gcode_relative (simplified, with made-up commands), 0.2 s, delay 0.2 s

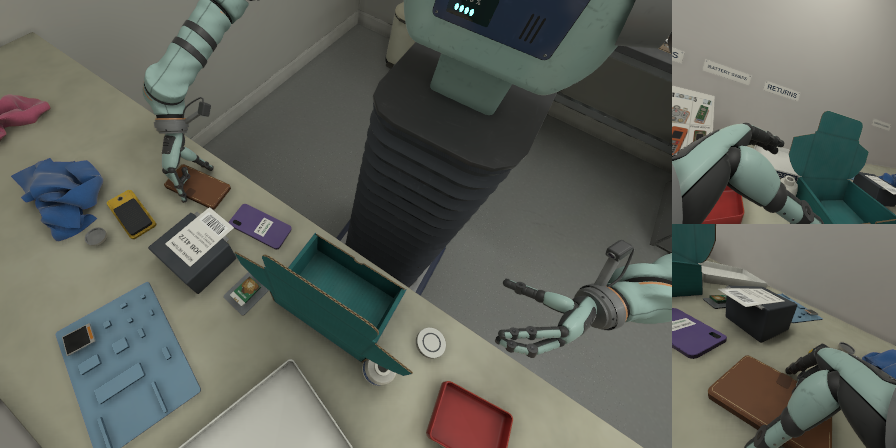R 409 -414 14, -6 44 -90, 99 14 0, 60, tips 13 -11 103, 13 88 104, 5 36 63. L 363 231 174, 20 -92 -35, -95 -11 -28, 81, tips 13 10 103, 18 -89 104, 3 -89 105. Base. Camera 611 58 638, -42 -22 -88, -55 83 6

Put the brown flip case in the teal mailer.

T1 G91 G1 X0.0 Y0.0 Z0.0 A0.0 B0.0 C0.0 S45.2
T1 M100 (thumb) 0.1 6.9 0.6
T1 M100 (index) 0.1 -10.0 0.8
